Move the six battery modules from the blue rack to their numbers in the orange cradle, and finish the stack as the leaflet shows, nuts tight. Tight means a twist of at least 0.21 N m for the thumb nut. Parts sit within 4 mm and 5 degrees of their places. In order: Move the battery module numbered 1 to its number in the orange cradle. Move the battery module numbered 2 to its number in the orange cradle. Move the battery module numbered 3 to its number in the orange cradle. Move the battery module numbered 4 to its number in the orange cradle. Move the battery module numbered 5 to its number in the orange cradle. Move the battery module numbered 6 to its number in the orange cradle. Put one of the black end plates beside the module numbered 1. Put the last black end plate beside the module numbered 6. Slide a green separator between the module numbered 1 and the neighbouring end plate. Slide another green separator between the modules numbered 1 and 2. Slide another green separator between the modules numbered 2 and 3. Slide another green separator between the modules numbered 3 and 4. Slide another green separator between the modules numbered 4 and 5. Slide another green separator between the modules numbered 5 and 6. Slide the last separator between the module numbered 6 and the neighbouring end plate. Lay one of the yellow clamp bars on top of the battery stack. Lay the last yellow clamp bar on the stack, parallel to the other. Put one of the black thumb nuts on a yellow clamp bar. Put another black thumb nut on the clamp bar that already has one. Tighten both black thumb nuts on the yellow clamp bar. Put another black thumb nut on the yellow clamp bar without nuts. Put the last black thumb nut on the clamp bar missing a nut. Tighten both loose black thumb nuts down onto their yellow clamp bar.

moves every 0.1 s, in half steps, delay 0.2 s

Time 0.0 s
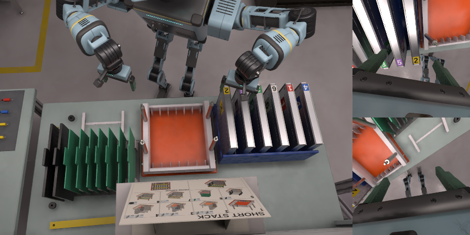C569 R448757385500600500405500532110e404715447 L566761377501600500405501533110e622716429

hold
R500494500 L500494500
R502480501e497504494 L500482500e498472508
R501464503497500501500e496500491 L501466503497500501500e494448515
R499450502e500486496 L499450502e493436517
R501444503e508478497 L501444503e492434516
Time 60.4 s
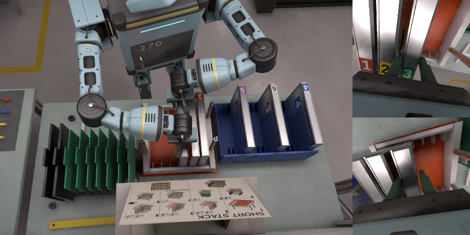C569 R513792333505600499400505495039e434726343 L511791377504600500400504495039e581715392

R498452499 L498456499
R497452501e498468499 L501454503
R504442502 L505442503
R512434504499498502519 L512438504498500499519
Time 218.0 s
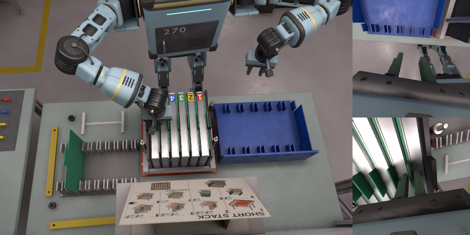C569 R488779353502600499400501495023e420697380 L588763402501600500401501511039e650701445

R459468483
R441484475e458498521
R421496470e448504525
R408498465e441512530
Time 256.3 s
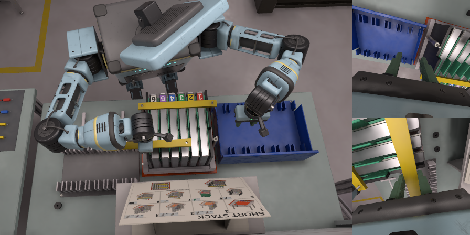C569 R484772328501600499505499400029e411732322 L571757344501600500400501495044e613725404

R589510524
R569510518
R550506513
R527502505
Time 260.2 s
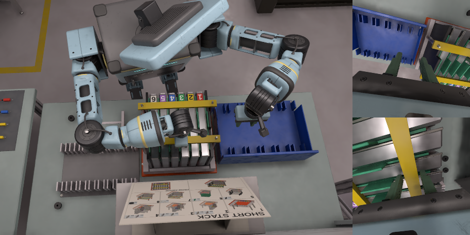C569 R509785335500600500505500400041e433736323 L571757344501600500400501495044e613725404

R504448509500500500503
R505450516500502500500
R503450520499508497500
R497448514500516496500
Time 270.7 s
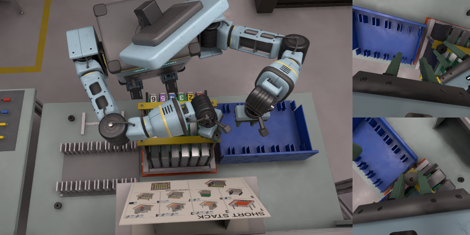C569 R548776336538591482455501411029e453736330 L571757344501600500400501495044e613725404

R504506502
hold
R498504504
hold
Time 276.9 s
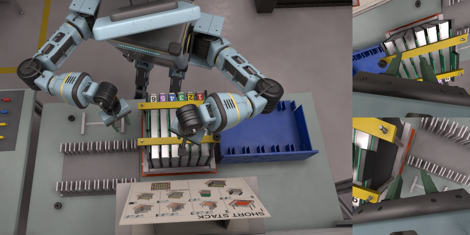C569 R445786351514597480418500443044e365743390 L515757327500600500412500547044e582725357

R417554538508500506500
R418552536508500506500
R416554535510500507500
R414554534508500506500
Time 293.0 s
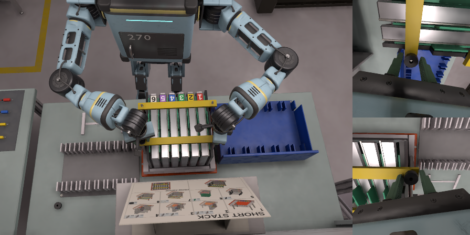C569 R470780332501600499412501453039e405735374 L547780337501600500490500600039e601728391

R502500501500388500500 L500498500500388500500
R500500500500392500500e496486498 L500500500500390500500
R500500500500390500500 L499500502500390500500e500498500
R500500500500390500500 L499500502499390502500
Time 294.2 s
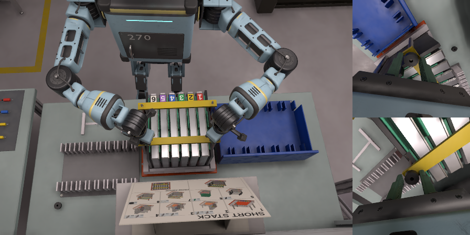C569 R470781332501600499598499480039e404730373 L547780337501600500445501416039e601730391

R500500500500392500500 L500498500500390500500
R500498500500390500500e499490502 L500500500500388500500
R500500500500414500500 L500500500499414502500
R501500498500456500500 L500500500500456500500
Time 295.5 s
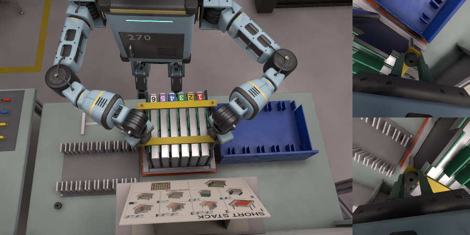C569 R470781332501600499569500573031e404728373 L547780337500600500542500409030e601731391

R498500499500546500500 L499500502500546500491
R498500499500588500490 L499500502501588498500
R498500499500608500500e500502500 L499500502501608498500e501492498
R499500497500610500500 L500500500500610500500
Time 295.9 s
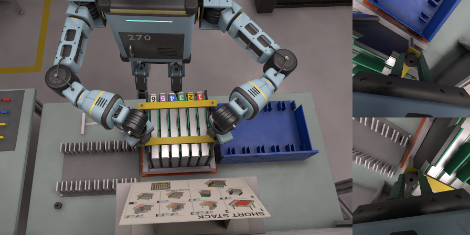C569 R470781333501600499583500555031e404729373 L547780337500600500520500402030e601731391

R498500499500610500500 L500500500500610500500
R496500498498610499500 L500500500501610498500
R496500498500610500500 L500500500501612498500e500492500
R496500498500610500500 L500500500500610500500
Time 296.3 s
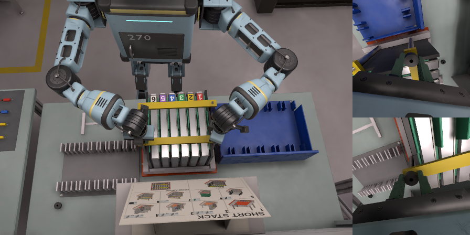C569 R471781333501600499597499477030e404730373 L547780337501600500442500418030e601730391

R496500498500610500500e500500500 L498500499500610500500
R496500498499610502500 L498500499501610498500
R496500498499610502500 L498500499501610498500
R496500498500610500500 L498500499500612500500e500494500
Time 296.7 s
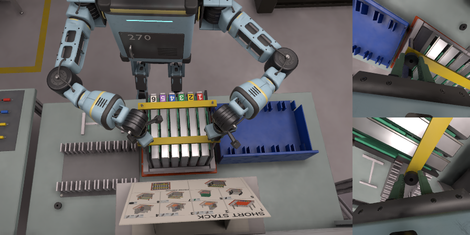C569 R471781332501600499551498414030e405731373 L547780337500600500401500486030e601729391

R496500500500610500500 L498500499498612499500
R496500500500610500500 L498500499498610499500
R497500501500610500500e500506500 L498500499500610500500
R497500501500610500500 L497500501500610500500
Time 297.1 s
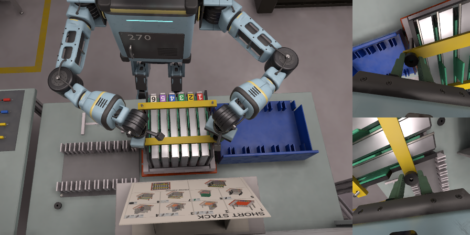C569 R471781332501600499472499404030e405733373 L548780337501600500423501564030e601728391

R497500501500608500500 L497500501500610500500e501494498
R497500501500610500500 L497500501500612500504
R497500501500610500500 L497500501498612499500
R497500501500610500500e501508503 L497500501498612499500
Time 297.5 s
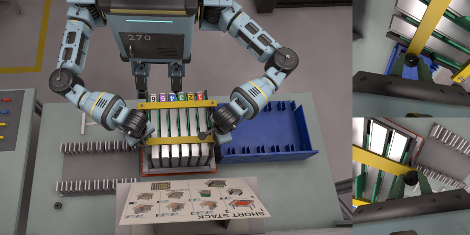C569 R471781332501600499411501455030e405735373 L548780337501600500494500600029e601727391

R499500502500610500500 L497500501500610500500
R499500502500612500500 L497500501500612500500e498494499
R499500502500608500500 L497500501500610500500
R499500502500608500500 L497502501500610500500
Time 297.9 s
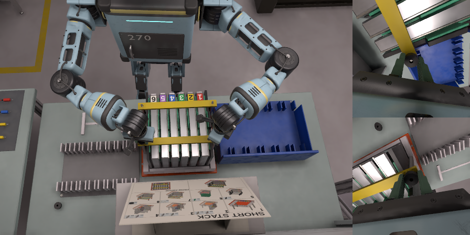C569 R470781332501600499406501534030e406738374 L548780337501600500569500572029e601727391

R499500502500608500500e502512501 L497502501498610499500
R500500500500610500500 L497502501498612499500
R502500501500610500500 L497502501500610500500e500494500
R502500501500604500500 L497502501501604498500
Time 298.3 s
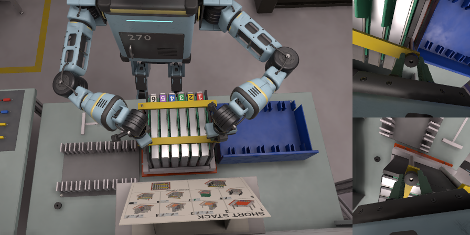C569 R470781332501600499460501592030e407741374 L548780337501600500600499498029e601727391

R502500501500564500500 L497502501500566500500
L497500501500524500500
hold
hold
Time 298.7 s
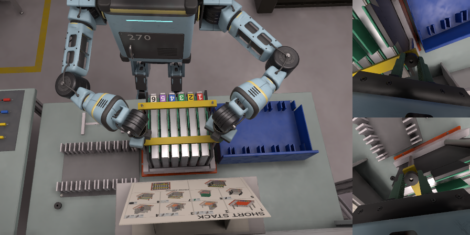C569 R470781332501600499519501598030e408743375 L547780337501600500581499442029e601726391

R500500500498500499510 L497500501500500500510
R500500500498500499508
R500500500
hold
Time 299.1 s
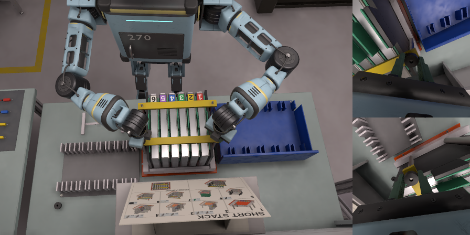C569 R470781332501600498519501598040e407743375 L547780337501600500581499441039e601726391

R500500500502474501500 L500500500500474500500
R500500500502432501500 L500500500500430500500
R500500500500402500500e493482496 L500500500500400500500e502498501
R498500499500392500500 L500500500500392500500
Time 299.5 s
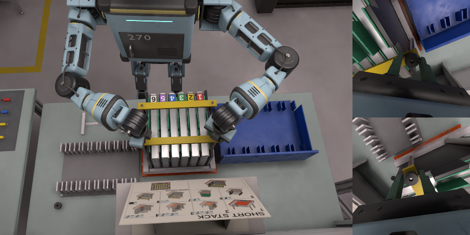C569 R470781332501600499505501600038e407742375 L547780337501600500589499454039e601727391

R498498499500392500500 L500500500500390500500
R500500500500392500500 L500502500500390500500
R500500500500390500500e495484497 L503500499500390500500e502500501
R500500500502390501500 L500500500500390500500
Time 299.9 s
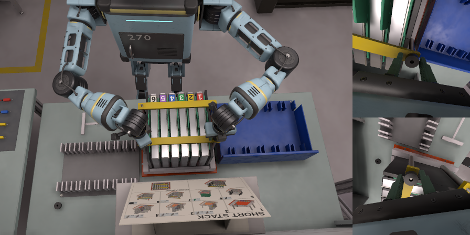C569 R470781332501600499432502573038e406739374 L547780337501600500595499532039e601727391

R500500500502390501500 L500500500500388500500
R500500500501390498500 L500502500500388500500
R500500500500390500500e495486497 L500500500500390500500e502498501
R498500499500392500500 L500498500500390500500
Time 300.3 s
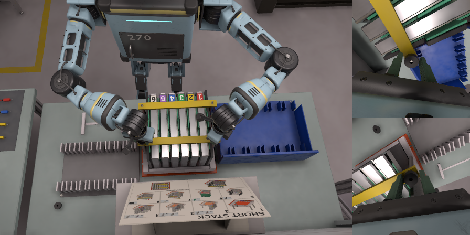C569 R470781332501600499400501500038e405736374 L547781337501600500541499591039e601728391

R500500500500390500500 L500498500500388500500
R500500500500390500500 L500500500500388500500
R500500500500390500500e498486499 L500500500499390502500e500500500
R500500500500390500500 L500502500500390500500
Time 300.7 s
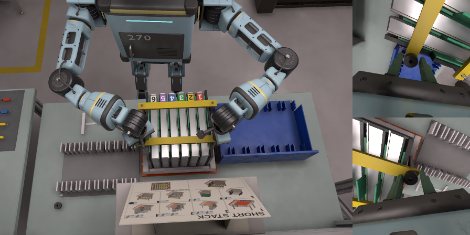C569 R470781332501600499431500428038e405734373 L547780337501600500461500592039e601728391

R500498500500390500500 L500500500500390500500
R500500500500390500500 L500502500500390500500
R500500500500390500500 L500500500500388500500e502500501
R500500500500392500500e498488499 L500500500499388502500
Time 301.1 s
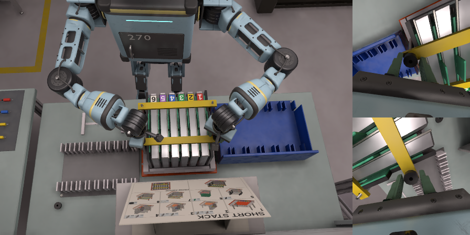C569 R470781332501600499506499400038e404732373 L547780337501600500406501534039e601729391

R500500500500392500500 L500498500499390502500
R500498500499392502500 L500500500500392500500
R500502500500390500500 L500502500500390500500
R500500500500390500500e498490499 L500500500500388500500e500500500
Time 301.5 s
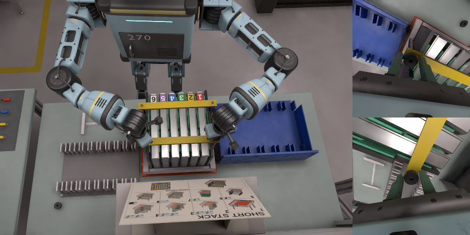C569 R470781332501600499576498435038e404730373 L547780337501600500411500454039e601729391

R500500500500392500500 L500500500499390502500
R500500500500390500500 L500498500499390502500
R500502500500388500500 L500500500500388500500
R500500500500392500500e498490499 L500500500500390500500e498500499
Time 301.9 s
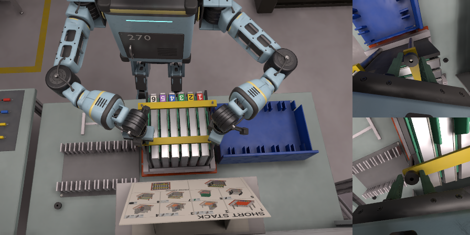C569 R470781332501600499599499512038e404729373 L547781337501600500473500404039e601730392

R498500499500414500500 L500502500500414500500
R500498500500458500500 L500500500500458500500
hold
R500500500
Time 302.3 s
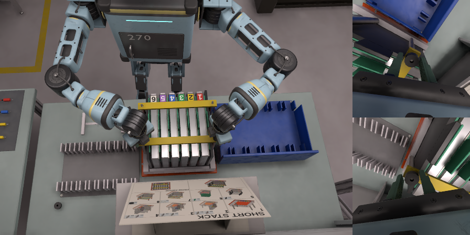C569 R470781332501600498570500572038e404728373 L547780337501600500540500408039e601730391

hold
R500500500500500500485 L500500500500500500484
hold
hold
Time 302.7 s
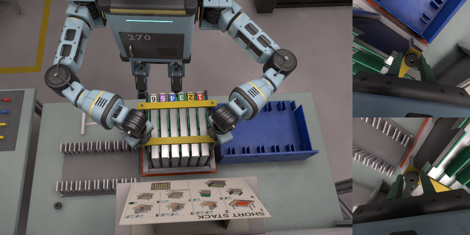C569 R470781332501600499569500573036e404728373 L547781337501600500542500409039e601731391

hold
R499500497500526500500 L499500502500526500500
R499500497500568500500 L499500502500570500500
R499500497500598500490 L499500502500600500490
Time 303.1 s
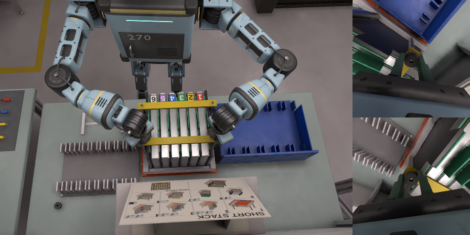C569 R470781333501600499574500568031e404728373 L547781337501600500535499406031e601731391

R499500497498610499500 L499500502500610500500e502492501
R499500497498612499500 L500500500500610500500
R497500496500612500500e500500500 L500500500500612500500
R497500496500612500500 L500500500501612498500
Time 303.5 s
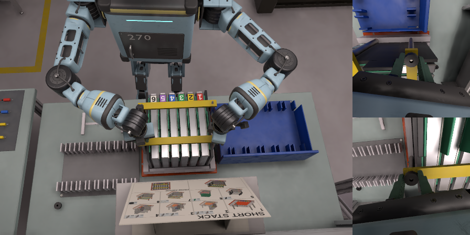C569 R471781333501600499600499498031e404730373 L547781337501600500460500408031e601730392

R496500498500612500500 L500500500501612498500
R496500498500610500500 L500500500500610500500e501492498
R496500498499612502500 L498500499501612498500
R496500498499612502500 L498500499501612498500
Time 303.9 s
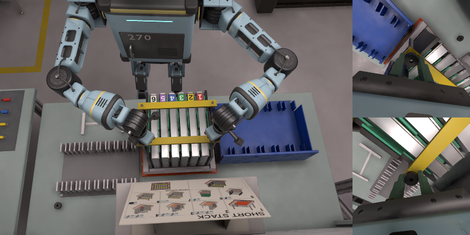C569 R471781333501600499568498426031e404731373 L547781337500600500406500467031e601729392

R496500498500612500500e499504502 L498500499500612500500
R496500498500612500500 L498500499500610500500
R496500500500612500500 L496500498500610500500
R496500500500612500500 L496500498498612499500e498494499
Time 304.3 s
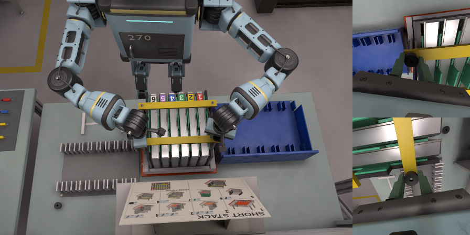C569 R471781332501600499493499400031e405732373 L548781337501600500411500546031e601729391

R496500500500612500500 L496500498498612499500
R497500501500610500500 L496500500500610500500
R497500501500610500500e500506500 L496500500500610500500
R497500501500612500500 L496500500498612499500
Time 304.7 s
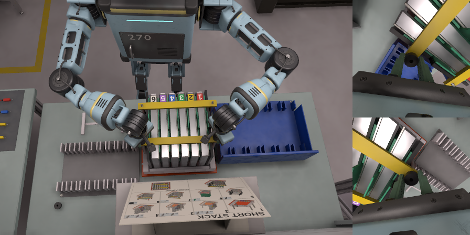C569 R471781332501600499422500437031e405735374 L548781337501600500474500597031e601728392

R497500501500612500500 L496500500500612500500e501494498
R497500501500612500500 L496500500500612500500
R499500502500610500500 L495500502500612500500
R499500502500610500500e504508502 L496500503500612500500
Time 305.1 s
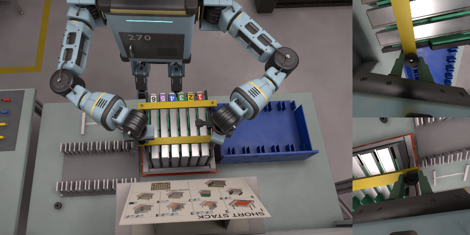C569 R470781332501600499401501514031e405737374 L548781337501600500553499585031e601727391

R499500502500610500500 L496500503500612500500
R499500502500610500500 L496500503500612500500e500494500
R499500502500610500500 L496500503500612500500
R502500501500608500500 L496500503500610500500
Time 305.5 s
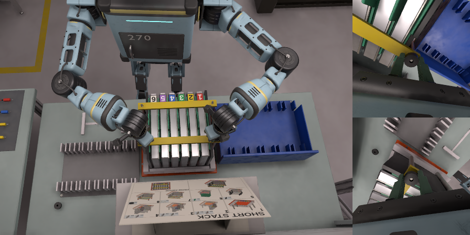C569 R470781332501600499443502582031e406739374 L548781337501600500598499518031e601727391

R502500501500610500500e505512503 L498500504500612500500
R502500501500586500500 L498500504501588498500
R502500501500542500500 L498500504501544498500
hold
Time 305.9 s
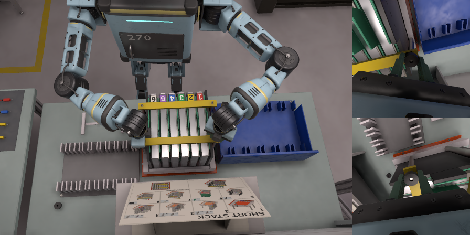C569 R470781332501600499514501599031e407742375 L547781337501600500584499445031e601727391

hold
R502500501500500500510 L499500502500500500510
R502500501500500500508 L499500502500500500508
hold
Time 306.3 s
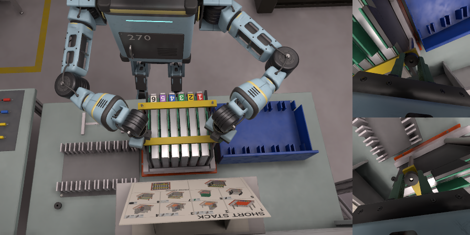C569 R470781332501600499519501598036e407742375 L547781337501600500581499441031e601727391

hold
R499500497500492500500 L500500500500492500500
R498500499500454500500 L500500500500454500500
R500500500500414500500 L500500500500412500500e500496500
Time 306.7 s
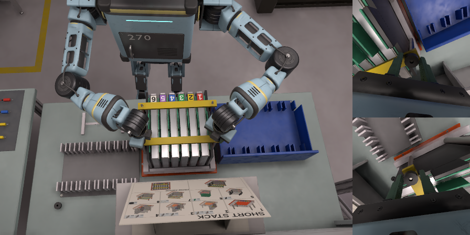C569 R470781332501600499516501599039e407742375 L547781337501600500582499443039e601727391

R500500500500394500500 L500500500500392500500
R500500500500392500500 L500500500500390500500
R500500500501390498500e493484496 L500500500500388500500
R500500500500390500500 L500500500499388502500
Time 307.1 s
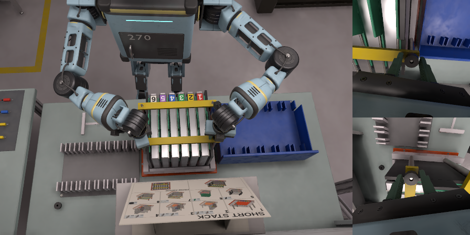C569 R470781332501600499448502586039e406740374 L547781337501600500599499511039e601727391

R498500499500390500500 L500500500499390502500e500498500
R500500500500390500500 L500500500500390500500
R500498500500392500500 L500498500500390500500
R500500500500390500500e497486496 L500502500502388501500
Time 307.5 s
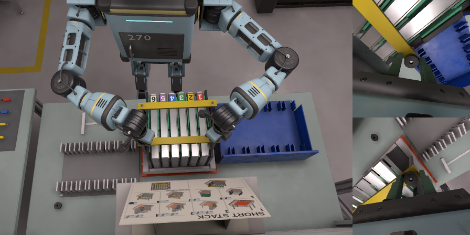C569 R470781332501600499402502521039e405737374 L547781337501600499559500580039e601727391

R498500499500390500500 L500500500500390500500e500498500
R500500500500392500500 L500500500500390500500
R500500500500392500500 L500498500499390502500
R500502500502390501500 L500502500499390502500
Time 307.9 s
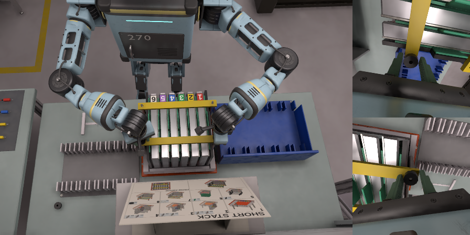C569 R470781332501600499418500443039e405734373 L547781337501600500481500598039e601728391

R500500500499390502500e499486497 L500500500500390500500e500500500
R500500500499390502500 L500500500502390501500
R498498499500392500500 L500500500500390500500
R500500500500392500500 L499500502500390500500
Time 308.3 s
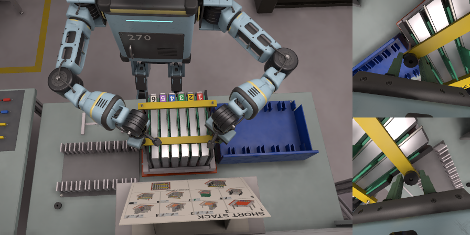C569 R470781332501600499486499401039e405732373 L547781337501600500415501552039e601728391

R500500500500392500500 L500500500499390502500e500498500
R500500500500390500500 L500500500499390502500
R500500500500390500500e498488499 L500500500500388500500
R500500500500390500500 L500500500502390501500
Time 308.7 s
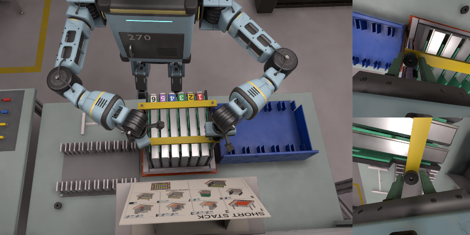C569 R470781332501600499562498422039e404731373 L547781337501600500404501473039e601729391

R500498500500390500500 L500498500499390502500
R500500500500392500500 L500500500500390500500e502500501
R500500500500390500500 L500502500500390500500
R500500500500390500500e498490499 L500500500500388500500
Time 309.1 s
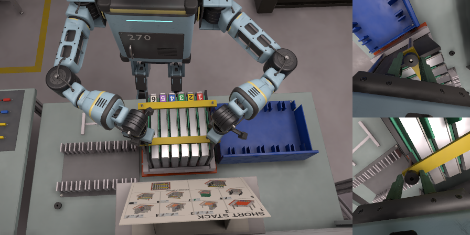C569 R470781332501600499600499491039e404730373 L547781337501600500453500412039e601730391

R500500500500392500500 L500500500500390500500
R500500500500398500500 L500500500499396502500
R500500500500436500500 L500500500499436502500
R500500500500474500500 L500500500500476500500
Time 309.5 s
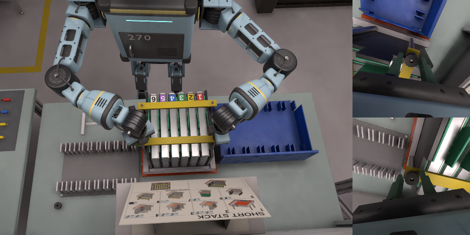C569 R470781332501600499576500565039e404728373 L547781337501600500531500405039e601731391

hold
hold
R500500500500502500484 L500500500500500500485
hold
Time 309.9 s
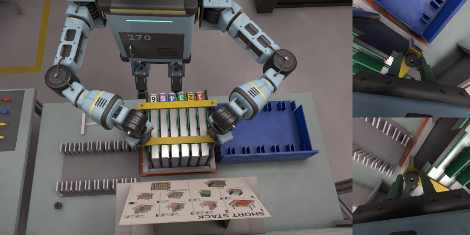C569 R470781332501600499568500573039e404728373 L547781337501600500541500409039e601731391

hold
hold
R498500499500508500500 L499500502500508500500
R498500499500546500492 L499500502500546500500e502492501
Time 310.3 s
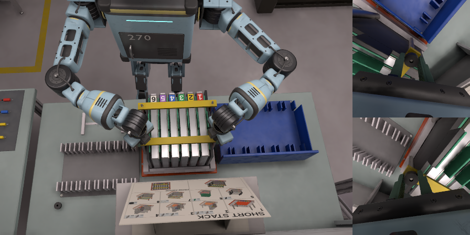C569 R470781332501600499568500573030e404728373 L547781337501600500542500409031e601731391

R498500499500586500500 L499500502500586500490
R498500499500606500500e500500500 L499500502501608498500
R498500499500610500500 L500500500501612498500
R498500499500612500500 L500500500500610500500
